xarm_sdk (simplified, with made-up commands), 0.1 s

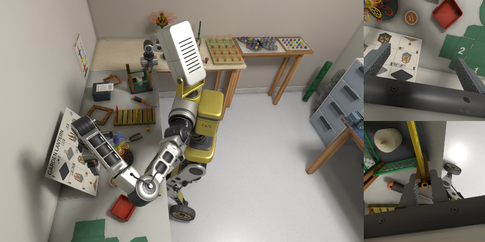R 388 -429 955, 1 1 -100, -86 -52 -1, 21. L 335 396 1139, 0 0 -100, -33 94 0, 110. Base. Camera -47 785 1925, 9 -65 -76, -98 -20 5
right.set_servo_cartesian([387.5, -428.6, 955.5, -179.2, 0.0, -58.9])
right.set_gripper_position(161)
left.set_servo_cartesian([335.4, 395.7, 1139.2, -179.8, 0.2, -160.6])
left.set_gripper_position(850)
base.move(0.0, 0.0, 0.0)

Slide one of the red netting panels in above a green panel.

right.set_servo_cartesian([386.0, -429.5, 955.7, -179.9, 0.0, -58.9])
right.set_gripper_position(82)
left.set_servo_cartesian([334.9, 395.8, 1139.4, -179.8, 0.2, -160.6])
base.move(-0.2, -0.1, 0.0)
